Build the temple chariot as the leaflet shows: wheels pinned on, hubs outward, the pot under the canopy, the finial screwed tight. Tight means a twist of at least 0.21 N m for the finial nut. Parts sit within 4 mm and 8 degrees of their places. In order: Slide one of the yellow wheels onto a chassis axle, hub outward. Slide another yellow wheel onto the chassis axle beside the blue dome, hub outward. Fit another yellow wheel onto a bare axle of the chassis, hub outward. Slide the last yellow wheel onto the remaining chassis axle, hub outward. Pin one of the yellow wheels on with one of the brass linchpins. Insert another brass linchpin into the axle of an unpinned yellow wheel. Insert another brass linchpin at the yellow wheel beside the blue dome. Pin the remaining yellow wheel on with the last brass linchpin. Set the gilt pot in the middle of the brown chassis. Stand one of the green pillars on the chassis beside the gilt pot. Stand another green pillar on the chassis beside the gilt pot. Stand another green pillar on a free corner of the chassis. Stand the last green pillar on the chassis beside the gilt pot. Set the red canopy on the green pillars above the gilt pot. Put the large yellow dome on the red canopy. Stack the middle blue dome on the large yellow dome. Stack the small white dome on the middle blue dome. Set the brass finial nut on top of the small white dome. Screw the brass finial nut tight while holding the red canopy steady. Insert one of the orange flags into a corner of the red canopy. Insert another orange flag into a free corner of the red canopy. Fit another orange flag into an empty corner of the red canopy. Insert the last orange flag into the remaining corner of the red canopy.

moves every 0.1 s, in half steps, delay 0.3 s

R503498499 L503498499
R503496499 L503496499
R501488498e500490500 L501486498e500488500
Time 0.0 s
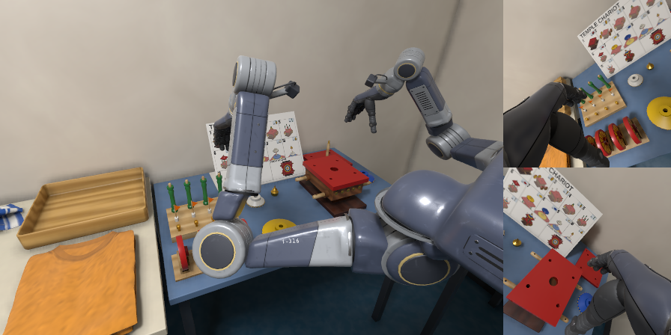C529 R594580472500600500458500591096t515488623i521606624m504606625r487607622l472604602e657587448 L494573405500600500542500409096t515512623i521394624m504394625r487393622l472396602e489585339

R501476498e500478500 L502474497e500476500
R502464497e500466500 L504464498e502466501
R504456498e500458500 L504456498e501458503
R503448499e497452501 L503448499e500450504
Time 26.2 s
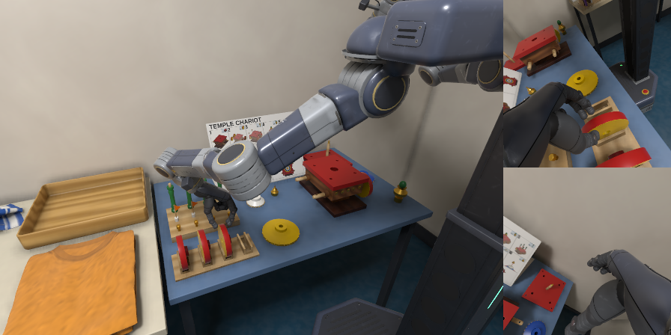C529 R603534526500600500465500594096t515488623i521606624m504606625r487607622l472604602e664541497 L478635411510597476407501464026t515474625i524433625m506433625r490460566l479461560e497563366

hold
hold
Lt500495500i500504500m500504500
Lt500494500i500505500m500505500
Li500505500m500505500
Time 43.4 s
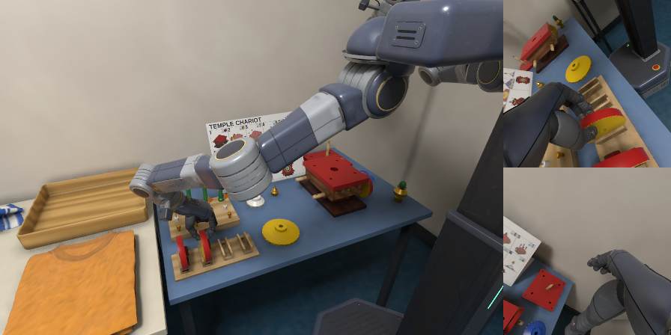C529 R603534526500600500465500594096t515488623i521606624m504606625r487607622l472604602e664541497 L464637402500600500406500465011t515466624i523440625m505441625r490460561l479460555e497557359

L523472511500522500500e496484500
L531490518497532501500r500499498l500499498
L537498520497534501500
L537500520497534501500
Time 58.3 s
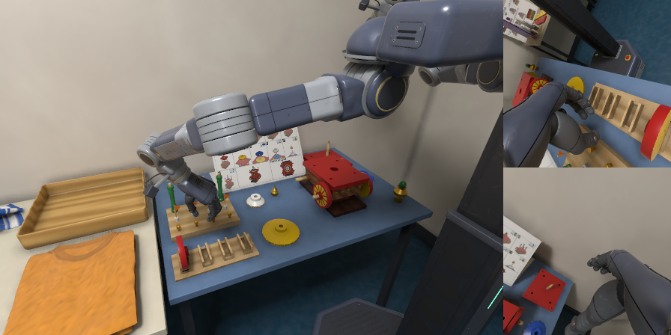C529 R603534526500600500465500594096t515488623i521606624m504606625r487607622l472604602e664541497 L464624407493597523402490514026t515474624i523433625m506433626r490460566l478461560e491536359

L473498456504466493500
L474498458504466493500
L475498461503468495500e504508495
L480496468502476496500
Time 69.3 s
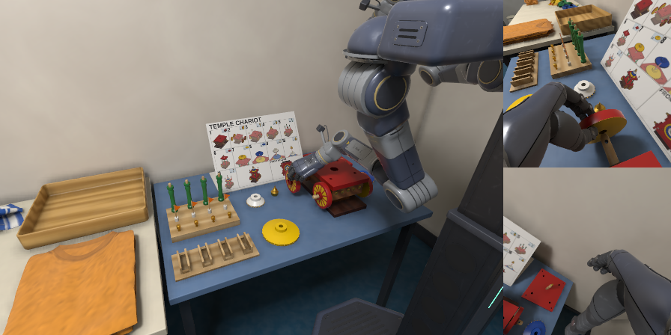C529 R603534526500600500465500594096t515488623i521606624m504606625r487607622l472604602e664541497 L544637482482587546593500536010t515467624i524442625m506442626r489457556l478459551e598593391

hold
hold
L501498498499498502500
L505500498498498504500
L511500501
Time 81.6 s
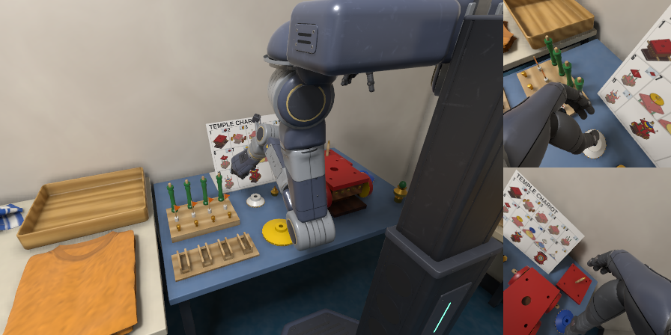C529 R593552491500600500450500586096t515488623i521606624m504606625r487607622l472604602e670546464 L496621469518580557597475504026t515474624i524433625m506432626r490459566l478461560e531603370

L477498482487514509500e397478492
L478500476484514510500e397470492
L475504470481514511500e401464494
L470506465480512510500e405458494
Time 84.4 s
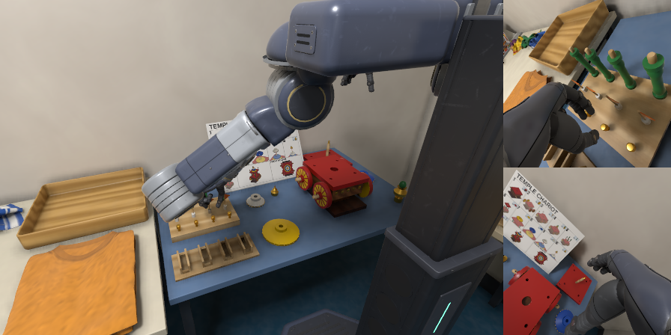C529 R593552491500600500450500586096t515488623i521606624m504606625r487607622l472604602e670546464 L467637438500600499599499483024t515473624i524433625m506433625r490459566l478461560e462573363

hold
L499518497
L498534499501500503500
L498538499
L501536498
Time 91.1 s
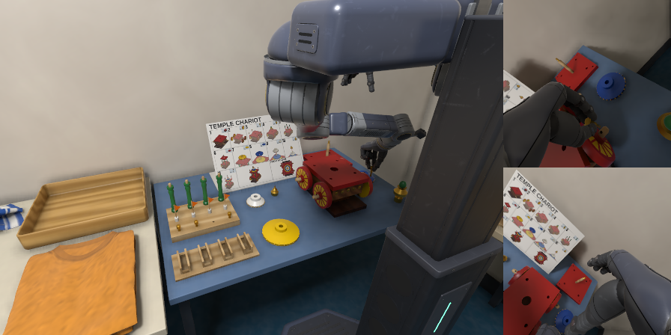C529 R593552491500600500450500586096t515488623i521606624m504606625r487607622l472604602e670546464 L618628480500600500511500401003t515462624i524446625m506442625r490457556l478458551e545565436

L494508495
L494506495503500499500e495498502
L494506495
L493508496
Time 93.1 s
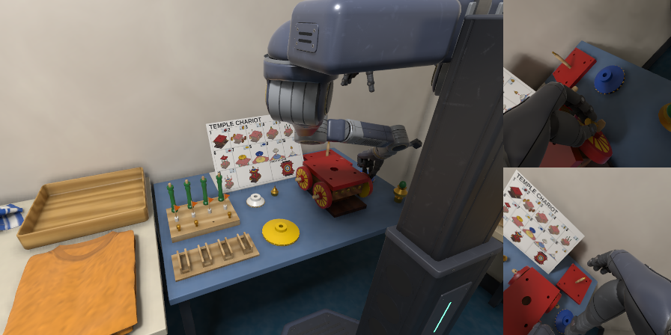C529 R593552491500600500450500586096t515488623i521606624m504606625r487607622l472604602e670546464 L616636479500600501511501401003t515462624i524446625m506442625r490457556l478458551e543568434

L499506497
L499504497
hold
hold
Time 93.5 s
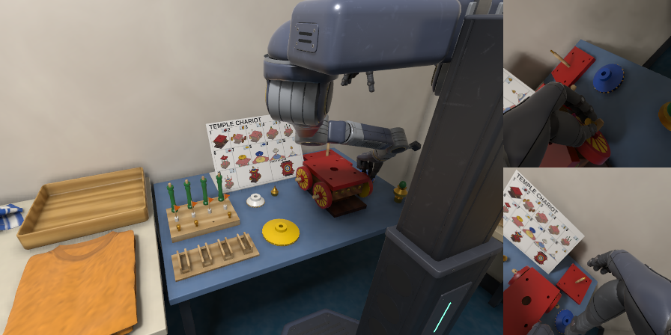C529 R593552491500600500450500586096t515488623i521606624m504606625r487607622l472604602e670546464 L616638479500600501511501401003t515462624i524446625m506442625r490457556l478458551e544569434

L498498499
hold
L499500497
hold
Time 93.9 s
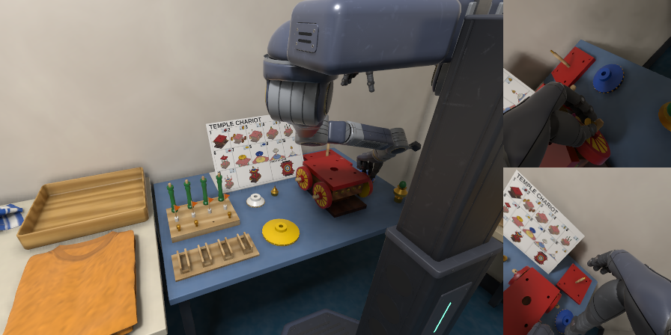C529 R593552491500600500450500586096t515488623i521606624m504606625r487607622l472604602e670546464 L616638479500600501511501401003t515462624i524446625m506442625r490457556l478458551e544569433

L499498497
hold
hold
hold
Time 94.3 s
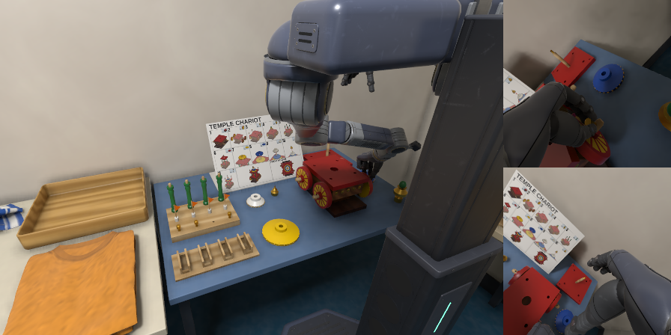C529 R593552491500600500450500586096t515488623i521606624m504606625r487607622l472604602e670546464 L616638479500600501511501401003t515462624i524446625m506442625r490457556l478458551e544569434

Lt500489496i499504499m500507497
Lt500497499i500501500m500502499
Lt500501500i500499500m500499500
Lt500502500i500498500m500498500
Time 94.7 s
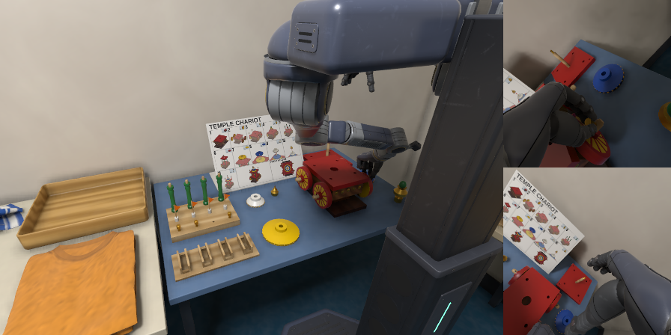C529 R593552491500600500450500586096t515488623i521606624m504606625r487607622l472604602e670546464 L616638479500600501511501401003t515462624i524446625m506442625r490457556l478458551e544569434

Lt500503500i500496500m500497500
Lt500505500i500494500m500496500
Lt500509500i500490500m500492500r500502504l500500503
Lt500507500m500495500r500501504l501502505
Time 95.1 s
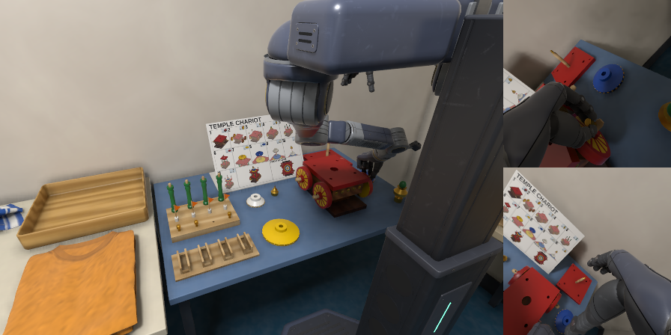C529 R593552491500600500450500586096t515488623i521606624m504606625r487607622l472604602e670546464 L616638479500600501511501401008t515465625i524444625m506439625r490457556l478458551e544569434

Lm500498500r500502507l501503504
Ll501502504
L499496497r500501505l500501504
L497480496r500500502l500500503
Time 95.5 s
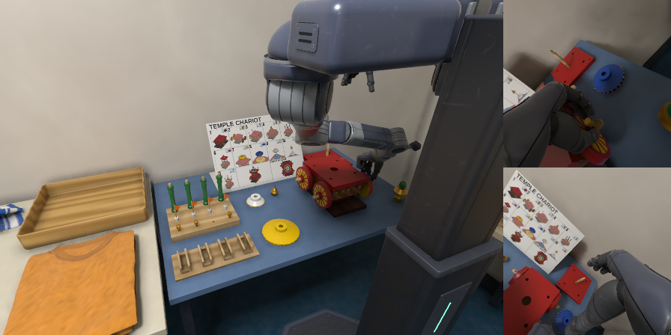C529 R593552491500600500450500586096t515488623i521606624m504606625r487607622l472604602e670546464 L616638479500600501511501401024t515472625i524434625m506433625r490459560l478460555e544569434

L495460496r500500502
L490440497500502500500
L479428498500506500500
L446438500500516500500e424488523
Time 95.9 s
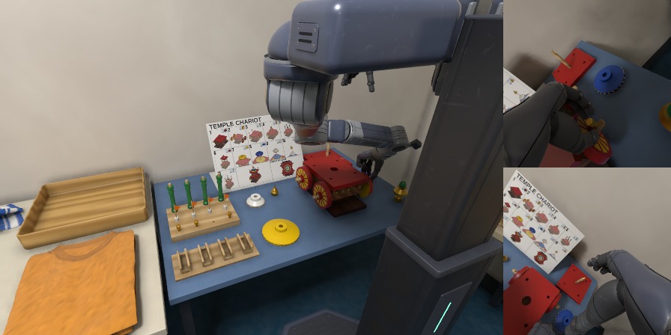C529 R593552491500600500450500586096t515488623i521606624m504606625r487607622l472604602e670546464 L616635479500600501510501401025t515473624i524434625m506433625r490460565l478461559e543569434

L415456501500524500500e389498517
L397476501500528500500e374506503
L394492499500530500500e373508487
L394502499499530502500e375506474
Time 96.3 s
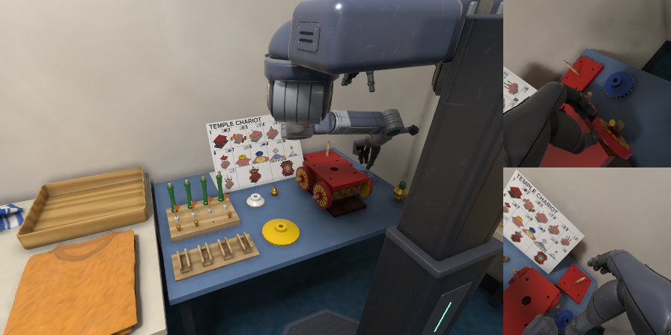C529 R594552491500600500450500586096t515488623i521606624m504606625r487607622l472604602e670546464 L608622479500600502502502400025t515473624i524433625m506433625r490460566l478461559e533566438

L395506500497530501500e380500464
L395506500497530501500e383492456
L394506502500530500500e390482451
L394506502500530500500e398472450
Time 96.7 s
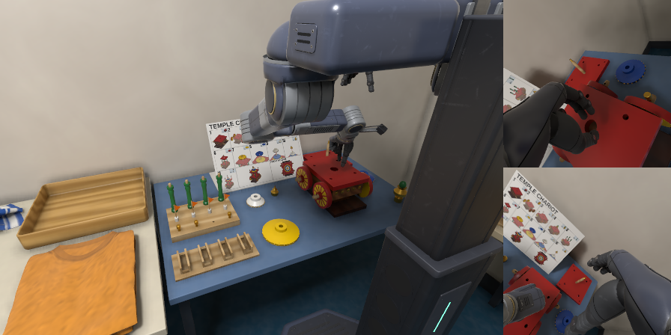C529 R593552491500600500449500586096t515488623i521606624m504606625r487607622l472604602e670546464 L585620480500600502480502402025t515473624i524433625m506433625r490460566l478461559e505568436

L393506501500530500500e407460450
L393506501500530500500e415452450
L394506499497532501500
L394506493497532501500
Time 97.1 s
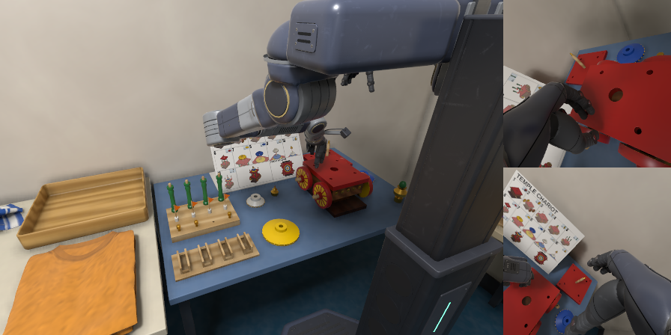C529 R593552491500600500450500586096t515488623i521606624m504606625r487607622l472604602e671546464 L562622481501600501457501410025t515473624i524433625m506433625r490460566l478461559e481564425

L397506488500532500500
L400506482500532500500
L400506476499530502500
L402506468499532502500
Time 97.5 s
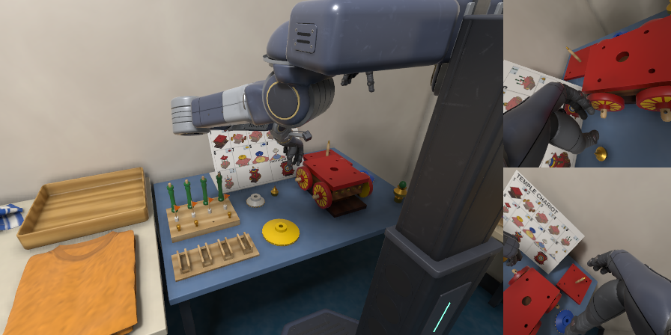C529 R593552491500600500450500586096t515488623i521606624m504606625r487607622l472604602e671546464 L538623480501600500437501422025t515473624i524433625m506433625r490460566l478461559e464552415

L407506459498534499500
L409506453499534497500e486532429
L410506447500534500500e490520439
L412506444499534502500e492512447
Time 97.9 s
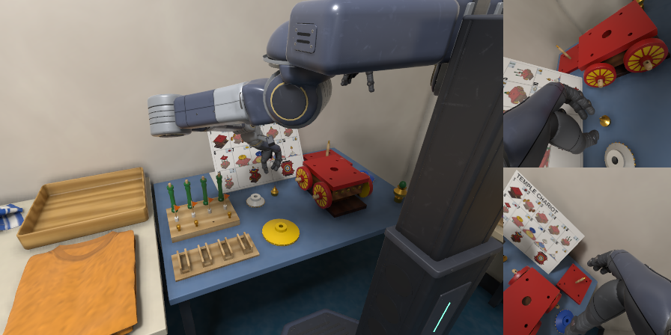C529 R593552491500600500450500586096t515488623i521606624m504606625r487607622l472604602e671546464 L516625475500600500421500439025t515473624i524433625m506433625r490460566l478461559e455547401

L414508440499534502500e494506457
L415508441500534500500e496502462
L415510441499532502500e497500470
L416516439497532501500e498500481
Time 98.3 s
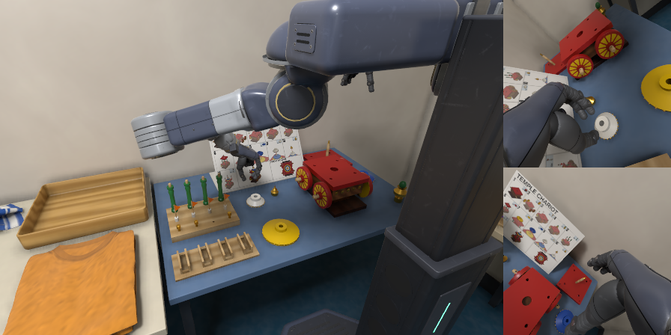C529 R593552491500600500450500586096t515488623i521606624m504606625r487607622l472604602e671546464 L496627463500600500408501460025t515473624i524433625m506433625r490460566l478461559e452552386

L416522439497532501500e499500488
L415526441499532502500e500504500
L419530443499532502500e502504505
L423532444499532502500e502506514
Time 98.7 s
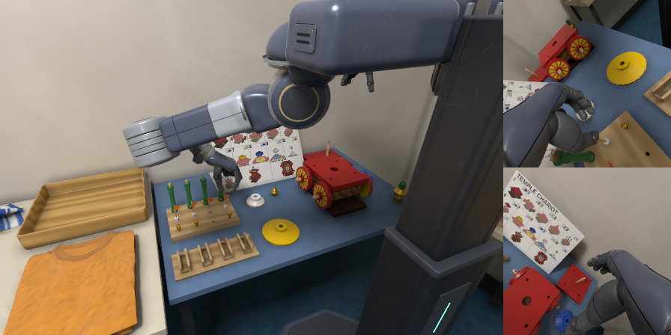C529 R593552491500600500450500586096t515488623i521606624m504606625r487607622l472604602e671546464 L477629450501600500401501484025t515473624i524433625m506433625r490460566l478461559e451552378

L427532449499528502500e501502516
L441524460499522502500e503506517
L460514472499516502500e502504514
L481508484
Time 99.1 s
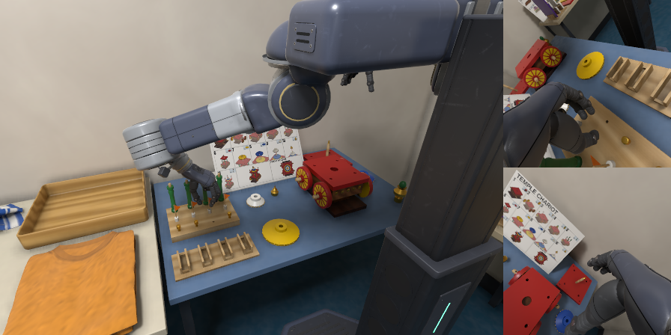C529 R593552491500600500450500586096t515488623i521606624m504606625r487607622l472604602e671546464 L459636438501600501400501507025t515473624i524433625m506433625r490460566l478461559e452553377

L495502496499502502500
hold
L503498499
L501500498
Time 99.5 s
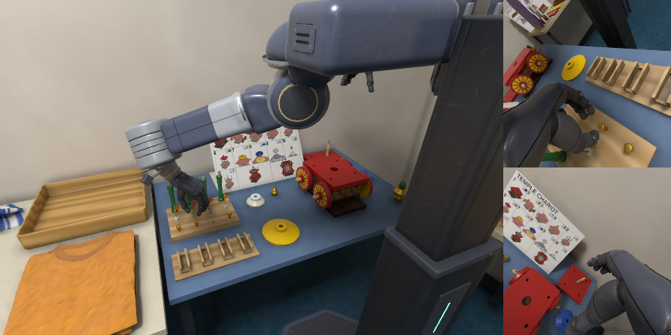C529 R593552491500600500450500586096t515488623i521606624m504606625r487607622l472604602e671546464 L452639433501600500401501516025t515473624i524433625m506433625r490460566l478461559e452554379

L501516498
L502532501
L502538501
L501536498
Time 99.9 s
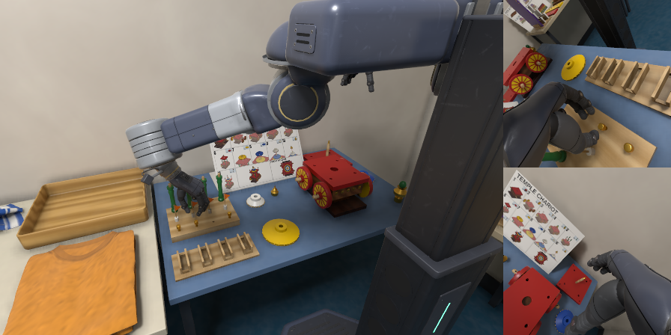C529 R593552491500600500450500586096t515488623i521606624m504606625r487607622l472604602e670546464 L452639433500600500401500516025t515473624i524433625m506433625r490460566l478461559e452554379

L502530496
L501522498
L501512498
hold
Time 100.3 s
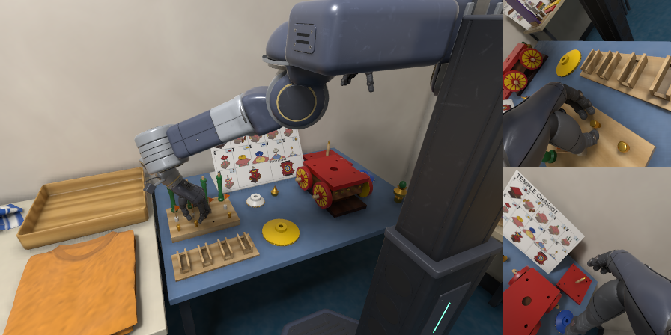C529 R593552491500600500450500586096t515488623i521606624m504606625r487607622l472604602e670546464 L452648433500600500401500516025t515473624i524433625m506433625r490460566l478461559e454559383

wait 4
L502498501
hold
hold
hold
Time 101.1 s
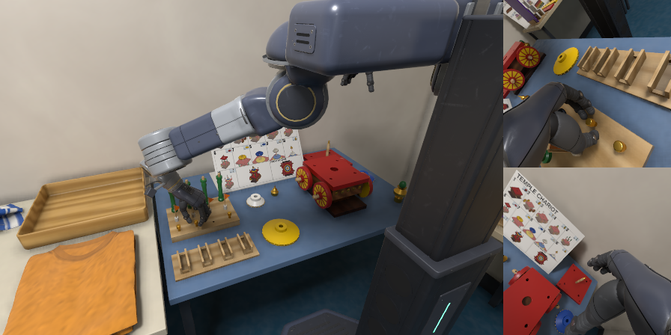C529 R593552491500600500450500586096t515488623i521606624m504606625r487607622l472604602e671546464 L452651433500600500401500516025t515473624i524433625m506433625r490460566l478461559e455560384

Lt500494500i499505500m500505500
hold
Li500506500m500505500
Lt500495500i500506500m500505500
Lt500495500i500505500m500505500
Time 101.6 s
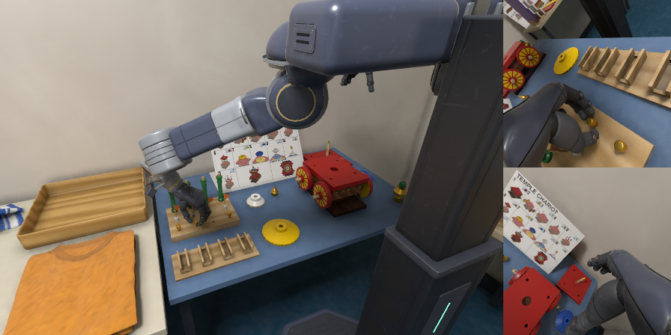C529 R593552491500600500450500586096t515488623i521606624m504606625r487607622l472604602e671546464 L452651433500600500401500516020t515471625i524436626m506436625r490460566l478461559e455560384

Lt500495500i500506500m500505500
Lt500500499i500503500m500505500
Lt501495498i499503499m500502499
Lt501488496i499505497m499504497r500500498l501500499
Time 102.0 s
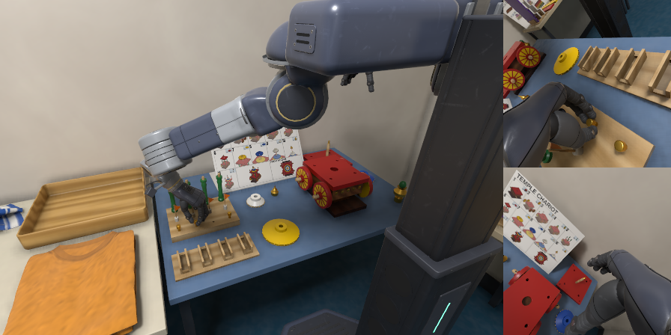C529 R593552491500600500450500586096t515488623i521606624m504606625r487607622l472604602e671546464 L452651433500600500401500516008t515465625i524442626m506442625r490460566l478461559e455560384

Lt502481494i498507497m499506496r500500497l501500497
L503486499t502482494i498508497
L504464497r500500497l501500497e487476489
L508446502499504502500i498509497m500508497r500500497
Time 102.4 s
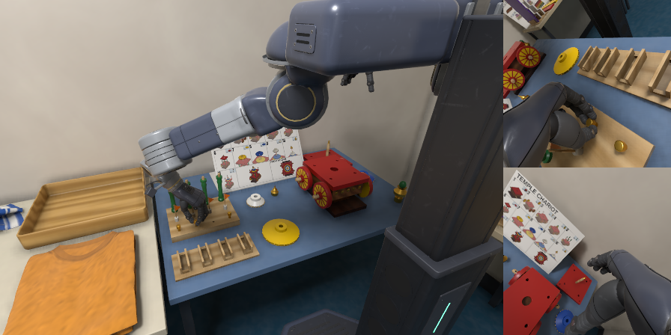C529 R593552491500600500450500586096t515488623i521606624m504606625r487607622l472604602e671546464 L452651433500600500401500516006t515464624i524444625m506443625r490460565l479461559e455560384

L515436510500508500500l500500498
L532434525500512500500r500500497l500500498
L550438542500520500500e492468530
L563442553500526500500t501485494r500499497l500499498e497470552
